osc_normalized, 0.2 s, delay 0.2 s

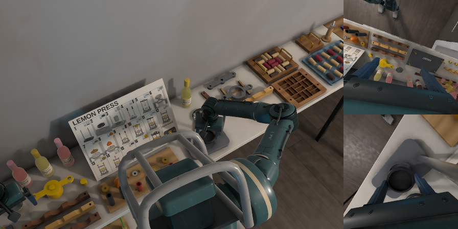R 435 -404 65, 0 0 -100, 65 76 0, 71. L 399 359 336, 1 -1 -100, -9 100 -1, 110. Base. Camera -151 142 1321, 50 -31 -81, -54 -84 -1

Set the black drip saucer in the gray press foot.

[-0.003, -0.001, -0.067, 0.000, 0.000, 0.000, -0.09, 0.000, 0.000, 0.000, 0.000, 0.000, 0.000, -1.00, 0.000, 0.000, 0.000]
